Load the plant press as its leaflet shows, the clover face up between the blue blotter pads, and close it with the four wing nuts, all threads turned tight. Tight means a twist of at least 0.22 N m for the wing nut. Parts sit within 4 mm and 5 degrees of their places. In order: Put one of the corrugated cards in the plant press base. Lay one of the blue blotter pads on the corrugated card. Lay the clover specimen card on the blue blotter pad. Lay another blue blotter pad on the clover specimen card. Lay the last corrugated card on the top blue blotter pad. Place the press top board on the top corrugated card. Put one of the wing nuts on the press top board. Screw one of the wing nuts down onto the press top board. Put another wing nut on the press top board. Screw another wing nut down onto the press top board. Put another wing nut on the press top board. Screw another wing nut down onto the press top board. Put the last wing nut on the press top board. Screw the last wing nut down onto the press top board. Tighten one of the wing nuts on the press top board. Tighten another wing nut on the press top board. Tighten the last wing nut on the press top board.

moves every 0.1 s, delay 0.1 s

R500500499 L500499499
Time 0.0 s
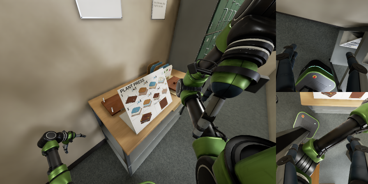C539 R548553292500600501563499577126t500425646i512574647m488574647e566571346 L372702332499600506564496577126t500575645i512426647m488426647e420656253 E486538

R500498499 L500498499
R500494499e499496500 L500494499e500494501
R501488499e499490500 L500488500e500488501
R501481499e500483500 L501481500e500480501
R501475498e499477500 L501475500e500476501
R500469498e499471500 L501469499e499473501
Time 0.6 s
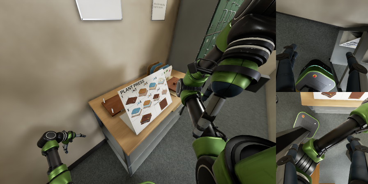C540 R548552292500600501563499577126t500425646i512574647m488574647e566571346 L372701332499600506564496577126t500575645i512426647m488426647e419656253 E486538

R500467499e498469500 L500467499e499472501
R500469499e498471500 L500468499e499472501
R501472499e499474500 L500471500e499472501
R501473499e499475500 L500472500e499473501
R501473499e499475500 L500472500e499473501
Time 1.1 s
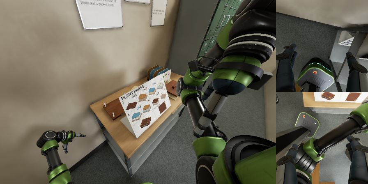C539 R548551292500600501563499577126t500425646i512574647m488574647e565570346 L372700332499600506564496577126t500575645i512426647m488426647e419656253 E486538

R500474499e498476500 L500473499e500473501
R500473498e498475500 L500473499e500473500
R500473498e498475500 L500473499e500473500
R500472499e499474500 L500472499e500473501
R501474499e499476500 L500473499e500473501
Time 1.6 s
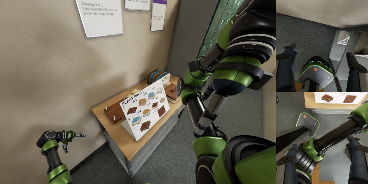C539 R548551292500600501563499577126t500425646i512574647m488574647e566570346 L372700332499600506564496577126t500575645i512426647m488426647e419656253 E486538

R501474499e499476500 L500474499e500473501
R501474499e499475500 L501473500e500473501
R500472499e498474500 L501472500e500473501
R500473499e498475500 L501472500e500473501
R500474498e498475500 L500473499e499473501
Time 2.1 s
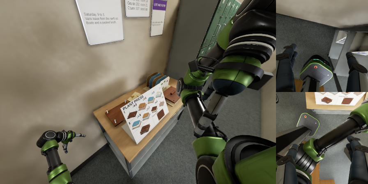C539 R548551292500600501564499577126t500425646i512574647m488574647e566570346 L372700332499600506564496577126t500575645i512426647m488426647e419656253 E486538

R500474498e499476500 L500474499e499473501
R501476498e499477500 L500476499e500473500
R501480499e499482500 L500480499e500473500
R501486499 L500486499e500480500
hold
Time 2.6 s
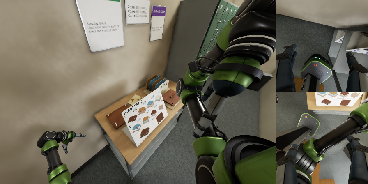C539 R548552292500600501564499577126t500425646i512574647m488574647e566571346 L372701332499600506564496577126t500575645i512426647m488426647e420656253 E486538

hold
hold
L500494500504499502500t500498500i500502500m500502500
L500490502510498505500t500490500i500510500m500510500
L500484504517496509500t500488500i500512500m500512500
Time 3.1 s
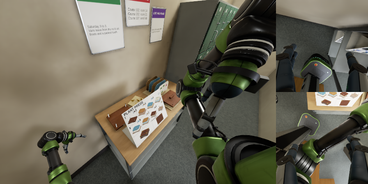C540 R548553292500600501563499577126t500425646i512574647m488574647e566572346 L372702332499600507563495577126t500575646i512426647m488426647e420656252 E486538

L499478506523495513500t500489500i500511500m500511500
L498472507527493516500t500489500i500511500m500511500
L497468508530492517500t500489500i500511500m500511500
L497465508531491518500t500489500i500511500m500511500
L497462508531489518500t500489500i500511500m500511500
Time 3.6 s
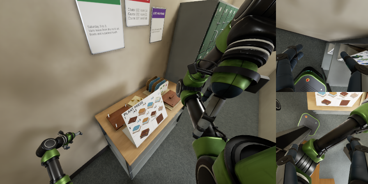C539 R548553292500600501564499577126t500425646i512574647m488574647e566572346 L371692336480591537560482578097t500558646i512444647m488444647e430661241 E486538

L497459507531488519500t500489500i500511500m500511500
L498457507531486519500t500489500i500511500m500511500
L498454505530484518500t500489500i500512500m500512500
L499452504529482518500t500488500i500512500m500512500
L499449502527480517500t500488500i500512500m500512500
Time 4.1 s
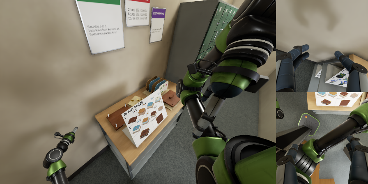C539 R548553292500600501563499577126t500425646i512574647m488574647e565572346 L369675340450559564553462576065t500541646i512460647m488460647e443663227 E486538

L500448499526478517500t500497499i500503499m500503499
L501446496524475515500t500486497i500511498m500511498
L502446494522475513500t500498500i500502500m500502500
L503454494518479509500t500487497i500510498m500510498
L503467494512484505500t500501501i500501501m500501501
